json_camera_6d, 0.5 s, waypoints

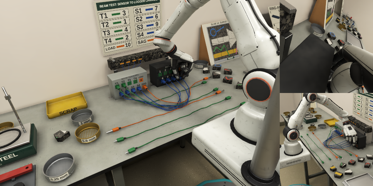R 248 -105 1153, 7 85 52, 92 -26 30, 9, tips 20 50 176, 33 80 178, 8 81 177, -14 60 80, -31 60 72. Base. Camera 539, -9 -87 -49
{"arm": {"position": [0.248, -0.105, 1.153], "rotation": [-0.394, -0.454, 0.799, 0.916, -0.263, 0.303], "gripper": 0.009, "thumb": [0.020, 0.050, 0.176], "index": [0.033, 0.080, 0.178], "middle": [0.008, 0.081, 0.177], "ring": [-0.014, 0.060, 0.080], "little": [-0.031, 0.060, 0.072]}, "base": [0.000, 0.000, 0.000]}

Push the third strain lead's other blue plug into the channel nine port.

{"arm": {"position": [0.244, -0.107, 1.158], "rotation": [-0.340, -0.471, 0.814, 0.938, -0.233, 0.258], "gripper": 0.000, "thumb": [0.024, 0.079, 0.165], "index": [0.031, 0.066, 0.173], "middle": [0.008, 0.068, 0.171], "ring": [-0.015, 0.060, 0.080], "little": [-0.031, 0.060, 0.072]}, "base": [0.000, 0.000, 0.000]}
